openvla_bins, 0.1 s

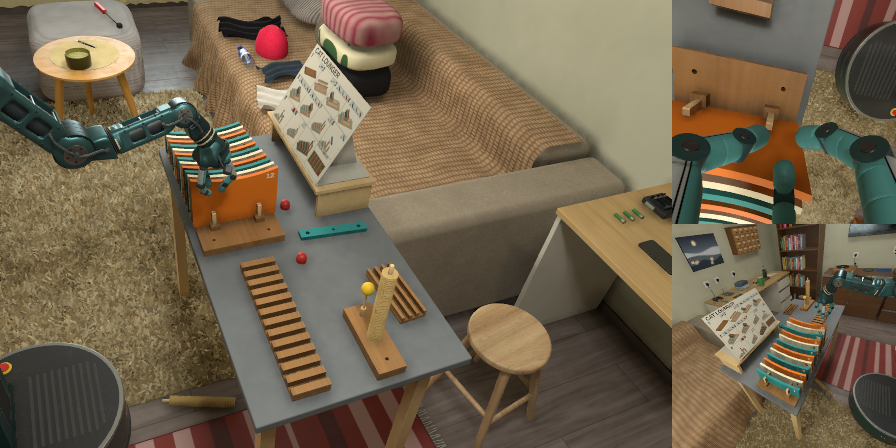R -338 -100 1606, -12 74 66, -99 -3 -15, 27, tips 0 -23 151, 18 10 151, -19 11 151. Base. Camera 2014, 11 -74 -66

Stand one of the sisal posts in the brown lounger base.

128 128 128 123 158 154 27 128 133 127 122 125 126 133 125 126 128 128 128
